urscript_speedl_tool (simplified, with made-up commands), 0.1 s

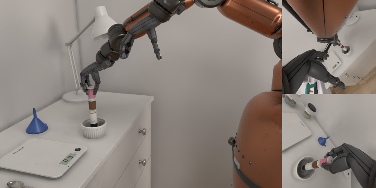R -176 265 851, -2 100 6, -96 -3 29, 10, tips 12 27 104, 18 49 105, 3 51 105, -11 44 102. L 1 121 730, 0 100 0, 96 0 -29, 81, tips 13 10 103, 18 -89 104, 3 -89 105, -11 -90 102. Camera 1230, 0 31 95, 100 1 0

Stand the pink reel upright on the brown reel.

right: speedl(in_tool([0.001, 0.002, 0.010, 0.00, 0.00, 0.00]), a=5)
right: rq_move(226)
right: set_thumb([0.009, -0.043, 0.015])
right: set_index([0.003, 0.015, 0.003])
right: set_middle([-0.003, 0.036, 0.015])
right: set_ring([0.000, 0.000, 0.000])
left: speedl(in_tool([0.000, 0.000, 0.000, 0.00, 0.00, 0.00]), a=5)
left: rq_move(0)
left: set_thumb([0.000, 0.000, 0.000])
left: set_index([0.000, 0.000, 0.000])
left: set_middle([0.000, 0.000, 0.000])
left: set_ring([0.000, 0.000, 0.000])
